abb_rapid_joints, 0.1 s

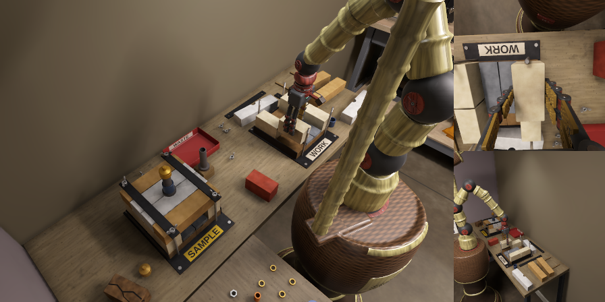R joints -2 -11 39 119 0 33 -21, 395 16 143, 0 0 -100, -39 92 0, 56. Torso joints 276. Base. Camera -327 612 981, 62 -26 -74, -39 -92 0
MoveAbsJ [-2.4,-10.7,38.8,118.5,-0.1,33.4,-20.7], vmax, fine, tool0;
g_MoveTo 56.0;
Set_torso [275.7];
Set_base [0.0,0.0,0.0];

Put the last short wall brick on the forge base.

MoveAbsJ [-2.4,-10.1,39.2,118.3,-0.1,32.7,-20.6], vmax, fine, tool0;
g_MoveTo 44.2;
